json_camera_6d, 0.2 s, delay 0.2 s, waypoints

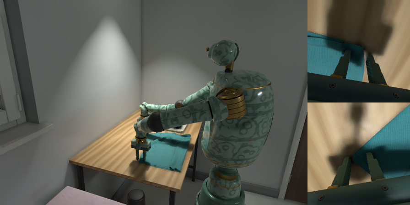R -70 242 1534, -1 96 29, 94 11 -33, 33. L -78 344 1195, -2 95 30, -94 -13 33, 33. Base. Camera 704, 2 -95 -30
{"right": {"position": [-0.070, 0.242, 1.534], "rotation": [0.349, -0.271, 0.897, 0.937, 0.110, -0.331], "gripper": 0.033}, "left": {"position": [-0.078, 0.344, 1.195], "rotation": [-0.351, 0.271, -0.896, -0.936, -0.125, 0.329], "gripper": 0.033}, "base": [0.000, 0.000, 0.000]}

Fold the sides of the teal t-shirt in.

{"right": {"position": [-0.069, 0.243, 1.535], "rotation": [0.344, -0.273, 0.898, 0.939, 0.111, -0.326], "gripper": 0.033}, "left": {"position": [-0.079, 0.346, 1.196], "rotation": [-0.351, 0.274, -0.895, -0.936, -0.130, 0.327], "gripper": 0.033}, "base": [0.000, 0.000, 0.000]}
